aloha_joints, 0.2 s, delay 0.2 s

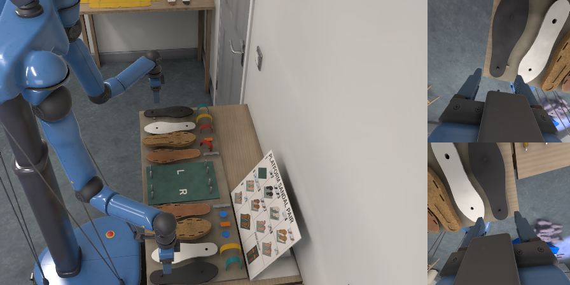R joints 38 5 97 0 -102 -35, 382 -453 136, 0 0 -100, -6 -100 0, 67. L joints 40 8 94 0 -101 -37, 387 476 137, 0 0 -100, 5 -100 0, 74. Torso joints 845. Base. Camera 378 -1263 1526, 13 70 -70, 99 -14 4
[0.703, 0.131, 1.638, 0.000, -1.771, -0.654, 0.79, 0.667, 0.081, 1.698, -0.002, -1.782, -0.609, 0.71, 0.845, 0.000, 0.000, 0.000]

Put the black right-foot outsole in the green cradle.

[0.700, 0.133, 1.651, -0.002, -1.785, -0.652, 0.79, 0.666, 0.084, 1.708, -0.002, -1.795, -0.608, 0.71, 0.828, 0.000, 0.000, 0.000]
